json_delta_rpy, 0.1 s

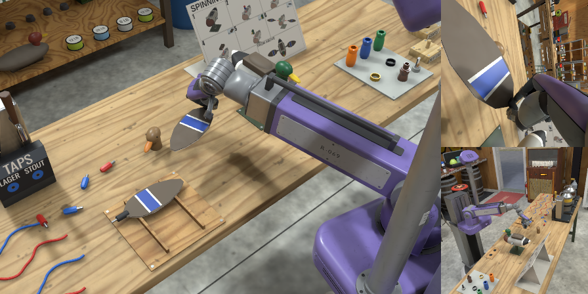R 613 233 141, 18 -50 -85, 83 54 -15, 0, tips 15 38 121, 16 63 122, 7 32 70, -8 29 64, -17 31 57. Base. Camera -360 667 1043, 64 -30 -71, -44 -90 -1

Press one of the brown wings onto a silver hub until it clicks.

{"arm": {"position": {"x": 0.9, "y": -11.9, "z": -0.9}, "rotation": {"roll": 0.1, "pitch": 0.4, "yaw": -4.3}}}
